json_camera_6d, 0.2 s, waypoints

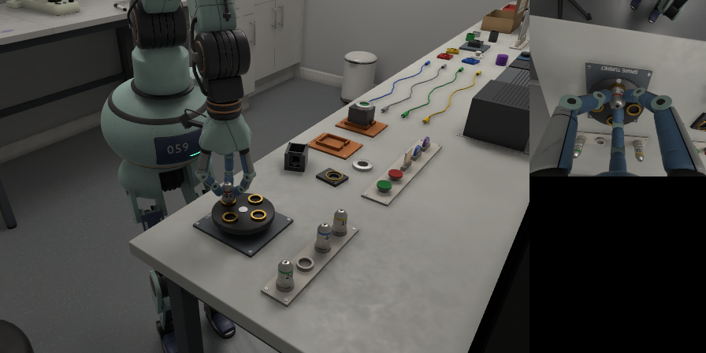R -69 19 836, -1 85 53, 87 -25 42, 19, tips 0 -18 146, 15 9 146, -15 9 146. Base. Camera 529, 0 -85 -53
{"arm": {"position": [-0.069, 0.019, 0.836], "rotation": [-0.491, -0.460, 0.740, 0.871, -0.254, 0.420], "gripper": 0.019, "thumb": [0.000, -0.018, 0.146], "index": [0.015, 0.009, 0.146], "middle": [-0.015, 0.009, 0.146]}, "base": [0.000, 0.000, 0.000]}

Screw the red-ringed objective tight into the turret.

{"arm": {"position": [-0.070, 0.018, 0.836], "rotation": [-0.041, -0.526, 0.850, 0.999, -0.017, 0.038], "gripper": 0.004, "thumb": [0.000, -0.007, 0.141], "index": [0.000, 0.000, 0.138], "middle": [-0.002, 0.000, 0.139]}, "base": [0.000, 0.000, 0.000]}
